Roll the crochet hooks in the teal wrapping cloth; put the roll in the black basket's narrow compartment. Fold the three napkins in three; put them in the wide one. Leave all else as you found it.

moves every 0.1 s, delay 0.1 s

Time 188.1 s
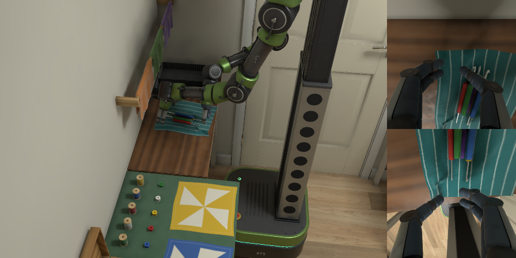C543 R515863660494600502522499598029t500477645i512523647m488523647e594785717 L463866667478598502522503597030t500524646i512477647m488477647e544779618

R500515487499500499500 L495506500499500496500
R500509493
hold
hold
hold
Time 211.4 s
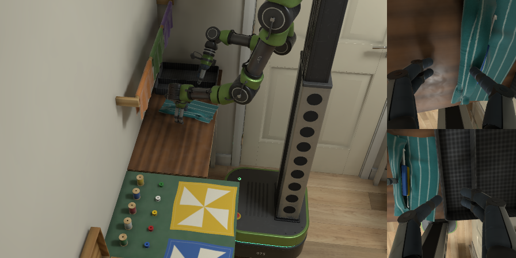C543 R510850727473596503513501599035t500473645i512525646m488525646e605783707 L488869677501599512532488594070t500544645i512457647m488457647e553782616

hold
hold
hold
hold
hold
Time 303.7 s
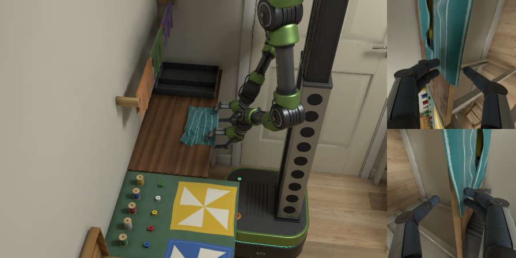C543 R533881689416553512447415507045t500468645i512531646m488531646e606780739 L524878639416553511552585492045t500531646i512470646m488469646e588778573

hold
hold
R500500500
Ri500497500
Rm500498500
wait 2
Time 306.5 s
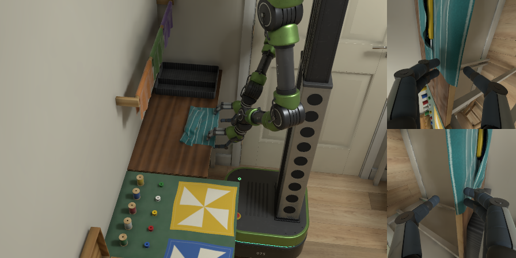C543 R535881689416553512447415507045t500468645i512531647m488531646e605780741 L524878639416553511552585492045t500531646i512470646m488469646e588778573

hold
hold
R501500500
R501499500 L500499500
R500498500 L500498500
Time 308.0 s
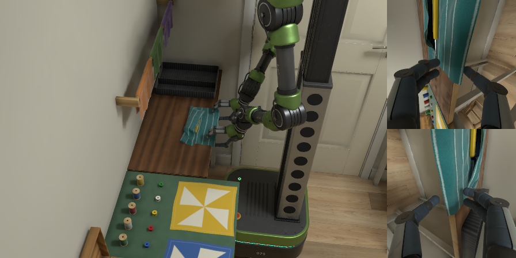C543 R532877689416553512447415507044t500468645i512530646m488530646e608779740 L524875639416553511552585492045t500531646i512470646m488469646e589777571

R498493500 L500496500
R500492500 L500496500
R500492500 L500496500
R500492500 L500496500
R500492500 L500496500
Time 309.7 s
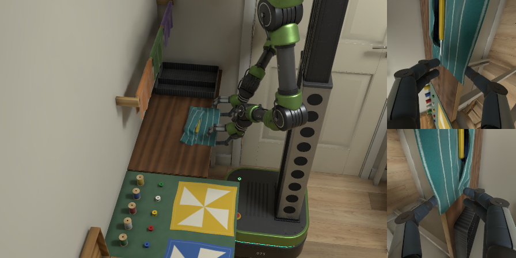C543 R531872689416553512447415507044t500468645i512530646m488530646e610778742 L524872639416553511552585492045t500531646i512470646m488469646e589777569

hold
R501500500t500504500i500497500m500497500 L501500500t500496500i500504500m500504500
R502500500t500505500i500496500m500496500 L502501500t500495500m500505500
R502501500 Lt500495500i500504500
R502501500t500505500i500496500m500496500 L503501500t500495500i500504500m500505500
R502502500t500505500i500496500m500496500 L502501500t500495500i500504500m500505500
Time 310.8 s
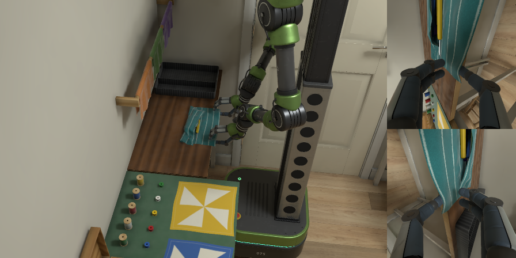C543 R533872689416553512447415507023t500480646i512521647m488520647e609778743 L525873638416553511552585492020t500518646i512481646m488481646e588777569

R502502500t500505500i500495500m500494500 L503501500t500495500i500504500m500505500
R502502500t500506500i500495500m500494500 Lt500495500i500504500m500505500
R502501500t500505500i500495500m500495500 L502502500t500495500i500504500m500505500
R503501500t500505500i500495500m500494500 L502502500t500495500i500504500m500505500
R503501500t500506500i500495500m500494500 L502502500t500495500i500504500m500505500
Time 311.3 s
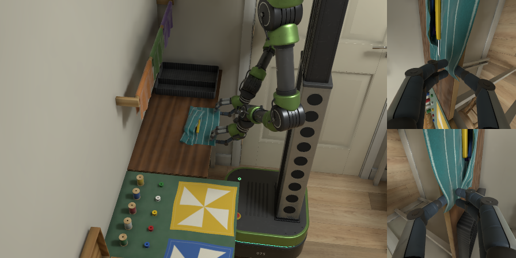C543 R533873689416553512447415507008t500488646i512514647m488513647e608778743 L526873638416553511552585492006t500511646i512486646m488489647e587777569

R503501500t500505500i500495500m500495500 L502501500t500495500i500504500m500505500
Rt500505500i500495500m500494500 Lt500495500i500504500m500505500
R501501500t500506500i500495500m500494500 Lt500494500i500504500m500505500
Rt500506500i500495500m500494500 Li500504500m500505500
Ri500494500m500494500 Li500505500m500506499
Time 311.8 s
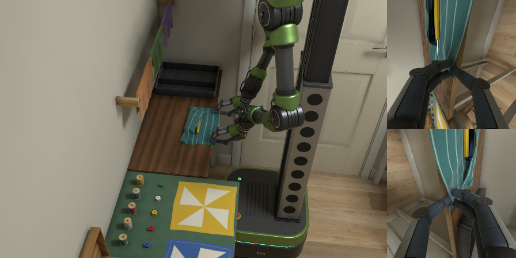C543 R534874689416553512447415507000t500495647i512508647m488506648e608778744 L527874638416553511552585492000t500505647i512491647m488493648e586777569

Ri500494500 Li500505500m500507499
Rt500503498i500493499m500494498 Li500506500
Rt500510496i500494497m500492496 Li500507499
Rt500515493i500490495m500488494 Lt500493497i500504498m500506497
Rt500518491i500488493m500486493 Lt500488494i500507496m500510495
Lt500483491i500511494m500514493
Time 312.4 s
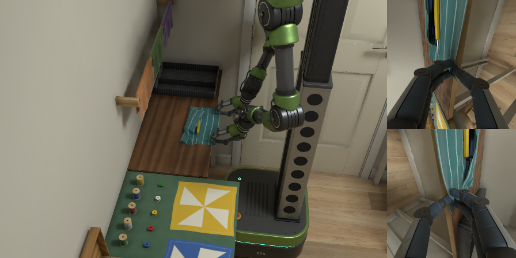C543 R534874689416553512447415507000t500495647i512506648m488505648e608778744 L527874638416553511552585492000t500506647i512494648m488495648e586777569

Lt500483491i500512494m500515493
R499498500 L500498500501500499500
R498495500499500499500 L499495500500500498500
R497491500499500497500 L497491500500500497500
R496487501499500495500 L495488500500500495500
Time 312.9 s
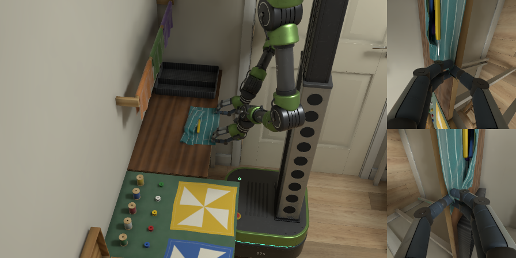C543 R534873689417554511447416508000t500495647i512506647m488505648e609778744 L526873638417554512554584493000t500505647i512495647m488495648e588776568

R494484501499500494500 L494484500500500494500
R492481501499500493500 L492482501499500493500
R490481501499500493500 L491481501499500493500
R488481502499500493500 L488481502499500493500
R487481502499500493500 L487481502499500493500
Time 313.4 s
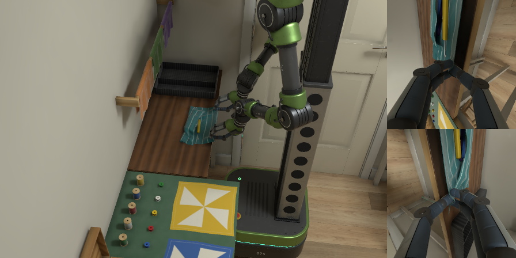C543 R531866690422562510439421509000t500495647i512506647m488505648e615777741 L524866639422561511561579492000t500505647i512495647m488495648e596776570

R486482502499500493500 L486482502499500493500
R487483502499500493500 L486483502499500493500
R488485502499500494500 L487485501499500494500
R490488501500500496500 L490488501500500495500
R492491501500500497500 L493492501
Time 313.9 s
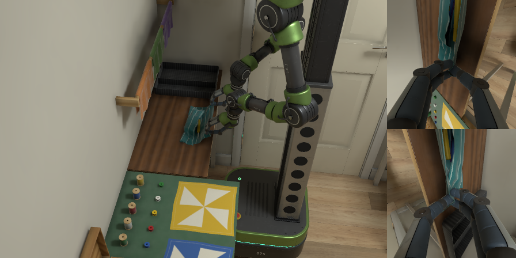C543 R526860690428569509432428510000t500495647i512506647m488505648e618778735 L518860639428569510568572491000t500505646i512495647m488495648e601777577

L495495501500500498500
hold
R499499500
L500499500
hold
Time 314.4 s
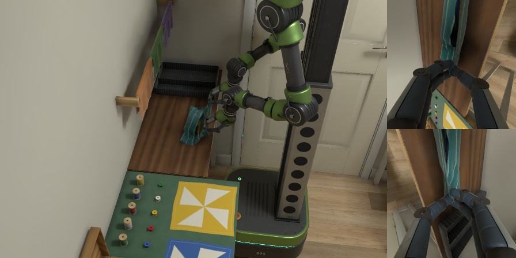C543 R524858691430570509430429510000t500495647i512506647m488505648e618778734 L517858640430571510570571491000t500505646i512495647m488495648e601777578

hold
hold
hold
hold
hold
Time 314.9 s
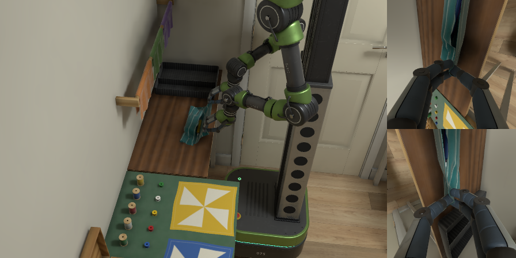C543 R524858691430570509430429510000t500495647i512506647m488505648e618778734 L517858640430571510570571491000t500505646i512495647m488495648e601777578

hold
hold
hold
hold
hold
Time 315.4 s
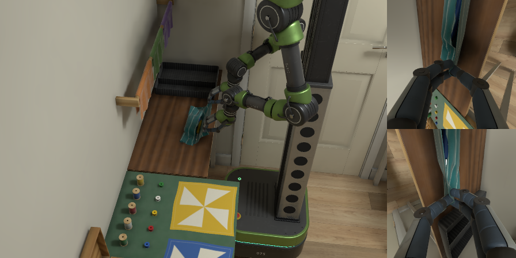C543 R524858691430570509430429510000t500495647i512506647m488505648e618778734 L517858640430571510570571491000t500505646i512495647m488495648e601777578

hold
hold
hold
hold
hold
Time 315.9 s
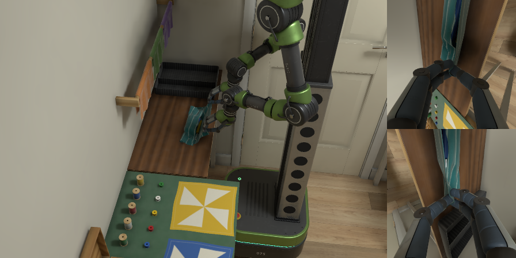C543 R524858691430570509430429510000t500495647i512506647m488505648e618778734 L517858640430571510570571491000t500505646i512495647m488495648e601777578

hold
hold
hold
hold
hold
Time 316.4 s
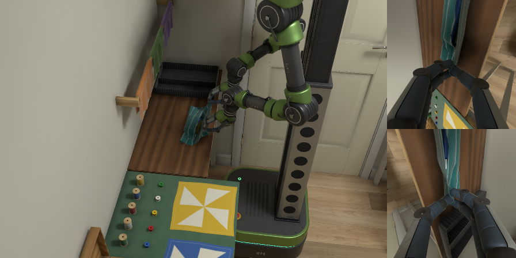C543 R524858691430570509430429510000t500495647i512506647m488505648e618778734 L517858640430571510570571491000t500505646i512495647m488495648e601777578

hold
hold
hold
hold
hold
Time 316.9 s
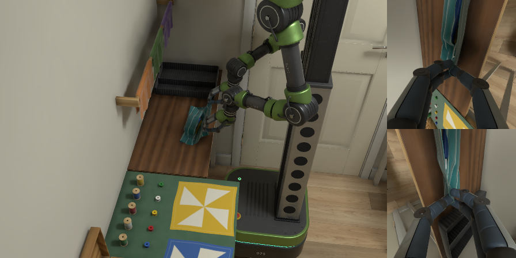C543 R524858691430570509430429510000t500495647i512506647m488505648e618778734 L517858640430571510570571491000t500505646i512495647m488495648e601777578

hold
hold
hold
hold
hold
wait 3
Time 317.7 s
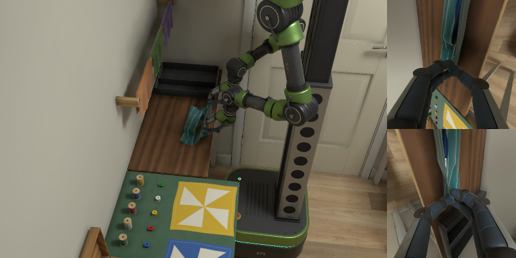C543 R524858691430570509430429510000t500495647i512506647m488505648e618778734 L517858640430571510570571491000t500505646i512495647m488495648e601777578

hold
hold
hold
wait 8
R499498500500500499500 L499498500500500499500
R497496500500500497500 L496496500499500498500
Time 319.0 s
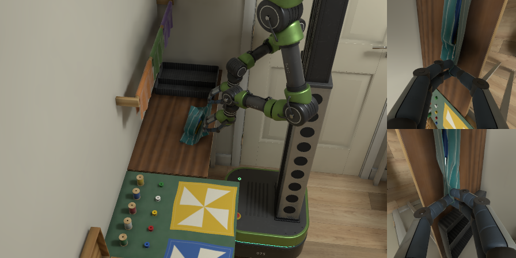C543 R524858691430571509430429510000t500495647i512506647m488505648e618778734 L517858640430571510570571491000t500505646i512495647m488495648e601777578

R493493501500501495500 L493493501499500496500
R489491501499501494500 L490491501499500494500
R486489502499500492500 L487488502498500492500
R485487502499500491500 L485486502498499491500
R484487502499500490500 L484486502498499490500
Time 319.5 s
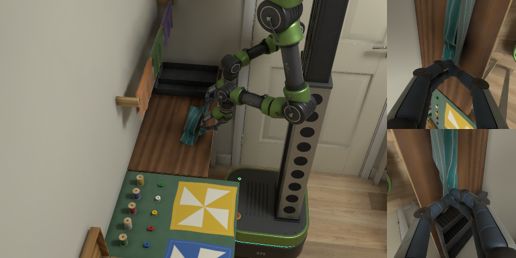C543 R520854691436577509424436511000t500495647i512506647m488505648e616780728 L513854640436577509576564489000t500505646i512495647m488495648e599779584

R483487502499500490500 L483487502498500490500
R482489502499500490500 L482489502498500490500
R481491502499500490500 L481491502499500490500
R482493502499501490500 L483493502499500491500
R484494502499501491500 L485494502499500492500
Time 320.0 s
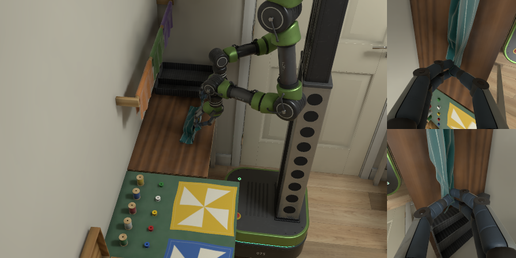C543 R513851692448585507416448512000t500495647i512506647m488505648e607783721 L506850641448585507584553488000t500504646i512495647m488495648e592782593

R488495502500500493500 L489495502499500494500
R492496502500500495500 L492496501499500495500
R496497501
hold
L500499500
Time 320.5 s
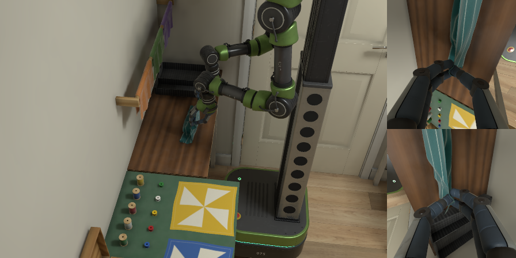C543 R509849692454589507412454512000t500495647i512506647m488505648e601784718 L502849641453588506587547488000t500504646i512495647m488495648e587784597

hold
hold
hold
hold
hold
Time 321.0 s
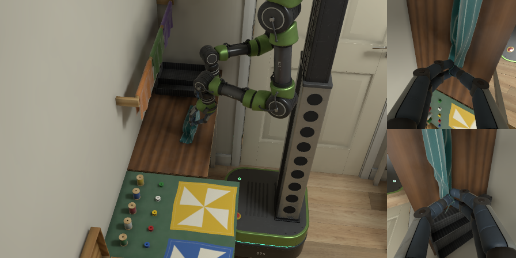C543 R509849692454589507412454512000t500495647i512506647m488505648e601784718 L502849641454588506587547488000t500504646i512495647m488495648e587784597

hold
hold
hold
hold
hold
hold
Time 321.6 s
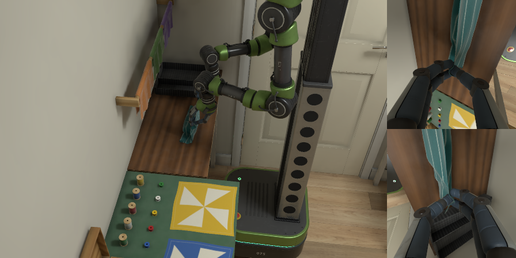C543 R509849692454589507412454512000t500495647i512506647m488505648e601784718 L502849642453588506587547488000t500504646i512495647m488495648e587784597

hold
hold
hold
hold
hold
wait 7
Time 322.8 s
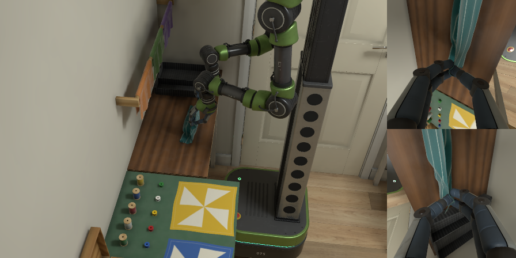C543 R509849692454589507412454512000t500495647i512506647m488505648e601784718 L502849641453588506587547488000t500504646i512495647m488495648e587784597

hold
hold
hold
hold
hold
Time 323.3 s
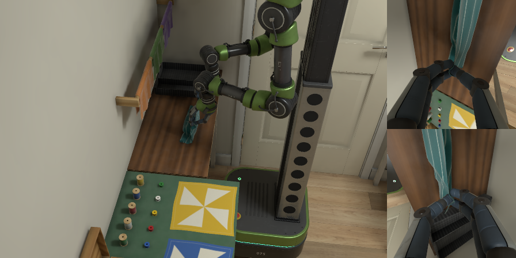C543 R509849692454589507412454512000t500495647i512506647m488505648e601784718 L502849641453588506587547488000t500504646i512495647m488495648e587784597

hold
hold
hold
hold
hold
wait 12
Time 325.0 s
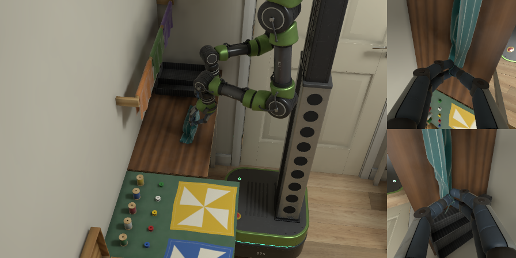C543 R509849692454589507412454512000t500495647i512506647m488505648e601784718 L502849641453588506587547488000t500504646i512495647m488495648e587784597

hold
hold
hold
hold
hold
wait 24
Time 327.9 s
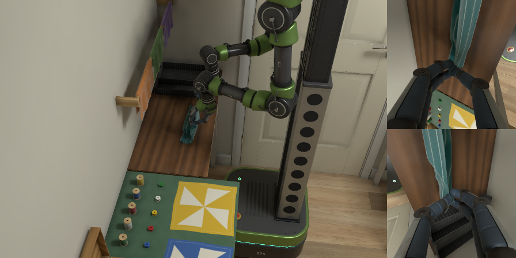C543 R509849692454589507412454512000t500495647i512506647m488505648e601784718 L502849641453588506587547488000t500504646i512495647m488495648e587784597

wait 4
R500498500 L500498500
R499497500 L499497500
R497495501 L497495500500500499500
R496494501 L495494500
R494492501500500499500 L494492501
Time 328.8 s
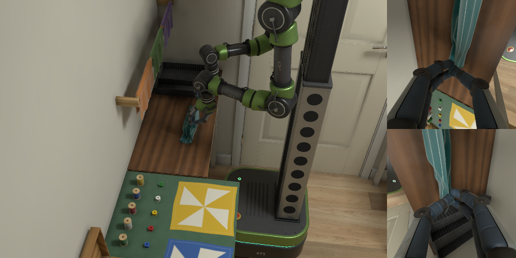C543 R508848693454589507412454512000t500495647i512506647m488505648e600784717 L501848642454589506588546488000t500504646i512495647m488495648e586784598

R494491501 L493491501500500498500
R493491501499500498500 L493491501
R494492501 L493492501500500498500
R495494501 L495494500
R497496501500500499500 L497496500
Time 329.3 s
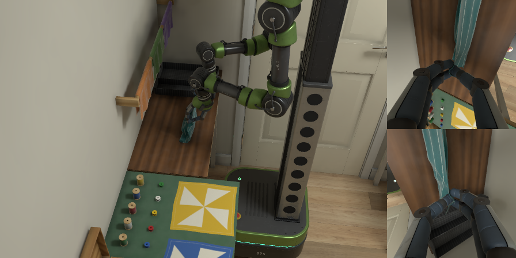C543 R505845693456590506411455513000t500495647i512506647m488505648e597784716 L498845642456590506589544488000t500504646i512495647m488495648e583784600

hold
hold
hold
hold
hold
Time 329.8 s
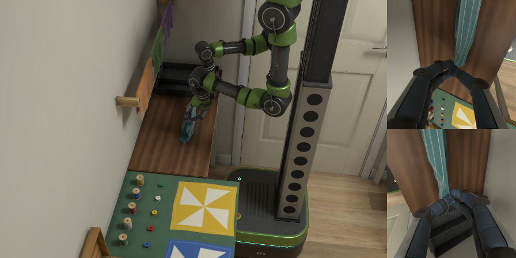C543 R505844693456590506411456513000t500495647i512506647m488505648e596785716 L498844642456590506589544488000t500504646i512495647m488495648e583784600

hold
hold
hold
L501499500
hold
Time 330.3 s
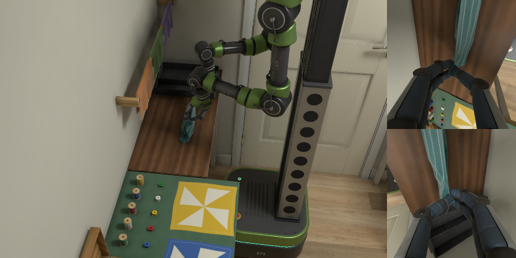C543 R505845693456590506411456513000t500495647i512506647m488505648e596785716 L498844642456590506589544488000t500504646i512495647m488495648e582784600

hold
hold
hold
hold
hold
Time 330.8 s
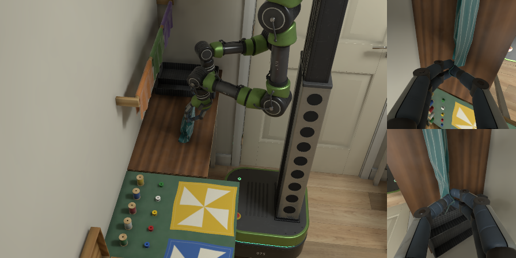C543 R505845693457590506411456513000t500495647i512506647m488505648e596785716 L498844642456590506589544488000t500504646i512495647m488495648e582784600

hold
hold
hold
hold
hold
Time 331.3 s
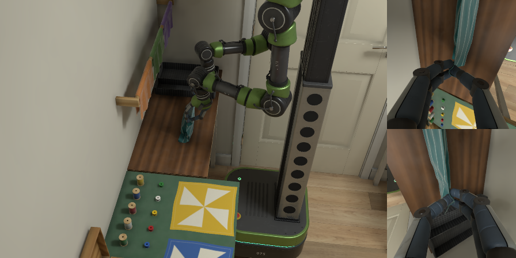C543 R505845693456590506411456513000t500495647i512506647m488505648e596785716 L498844642456590506589544488000t500504646i512495647m488495648e582784600

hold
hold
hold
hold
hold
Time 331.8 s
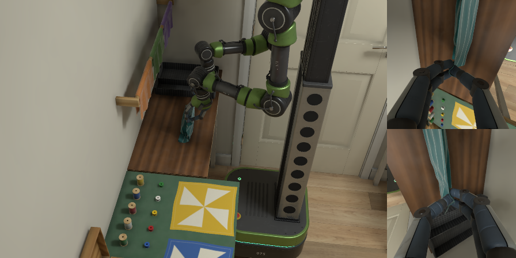C543 R505845693457590506411456513000t500495647i512506647m488505648e596785716 L498844642456590506589544488000t500504646i512495647m488495648e582784600

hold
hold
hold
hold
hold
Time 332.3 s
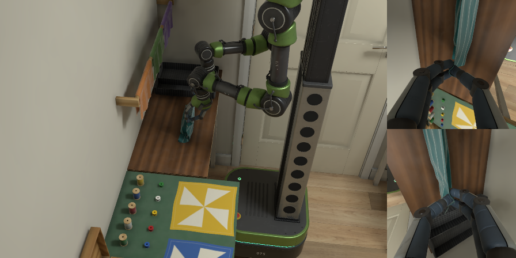C543 R505845693457590506411456513000t500495647i512506647m488505648e596785716 L498844642456590506589544488000t500504646i512495647m488495648e582784600

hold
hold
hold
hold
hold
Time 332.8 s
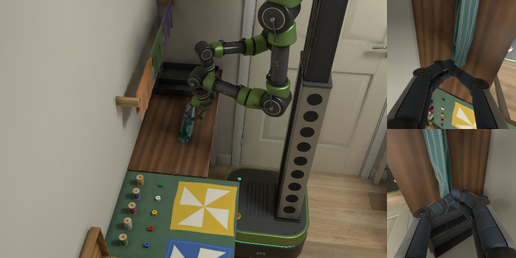C543 R505845693457590506411456513000t500495647i512506647m488505648e596785716 L498844642456590506589544488000t500504646i512495647m488495648e582784600

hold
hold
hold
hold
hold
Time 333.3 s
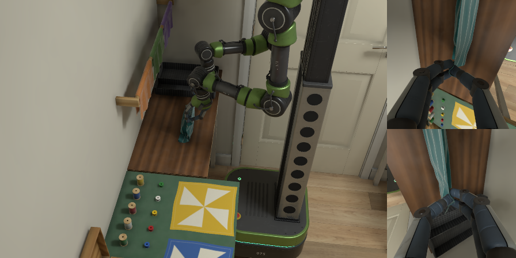C543 R505845693457590506411456513000t500495647i512506647m488505648e596785716 L498844642456590506589544488000t500504646i512495647m488495648e582784600

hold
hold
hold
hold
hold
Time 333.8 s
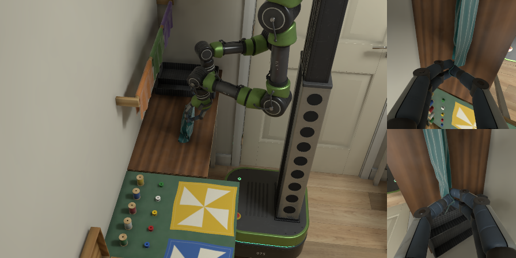C543 R505845693457590506411456513000t500495647i512506647m488505648e596785716 L498844642456590506589544488000t500504646i512495647m488495648e582784600

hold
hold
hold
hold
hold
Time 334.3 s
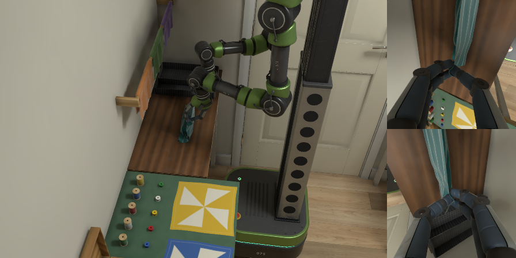C543 R505845693457590506411456513000t500495647i512506647m488505648e596785716 L498844642456590506589544488000t500504646i512495647m488495648e582784600

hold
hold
R498500500 L498500500
R496501500 L496501500500500499500
R491502501 L491503501
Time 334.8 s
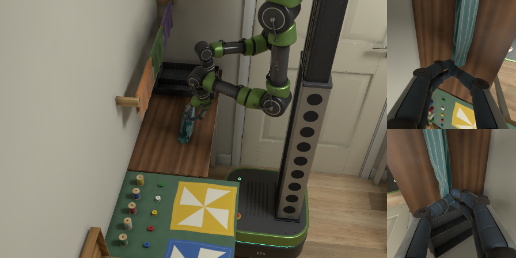C543 R504845693456590506411456513000t500495647i512506647m488505648e596785716 L497845642457590506589544488000t500504646i512495647m488495648e582784601

R488504502500499499500 L488504502
R484505502 L484506502500500499500
R482507502 L482506503
R481508502500500499500 L481508502499500499500
R481509502500500498500 L481509502499500499500
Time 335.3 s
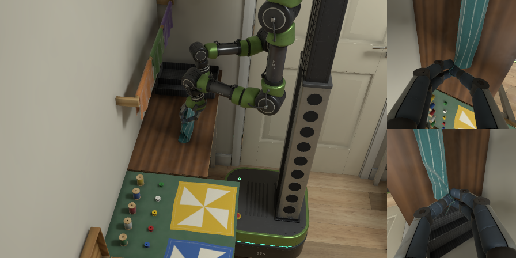C543 R498847694458590506410457512000t500495647i512506647m488505648e589785714 L490847643458591506590543488000t500504646i512495647m488495648e575785604

R482510502 L482511502
R482511502 L483511502500500499500
R483513502500500499500 L484513502500500498500
R484514502500500499500 L484514502
R486515502500500498500 L485515502500500498500
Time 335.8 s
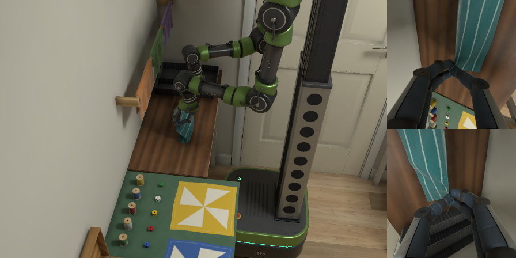C543 R490852695460591506409459512000t500495647i512506647m488505648e581784712 L483852644460591505591540487000t500504646i512495647m488495648e567785608

R487516502500500498500 L487516502500500498500
R488517502499500498500 L489517502500500498500
R490519502499500497500 L490518501500500498500
R491519501 L492519501499500497500
R494520501500500497500 L494520501
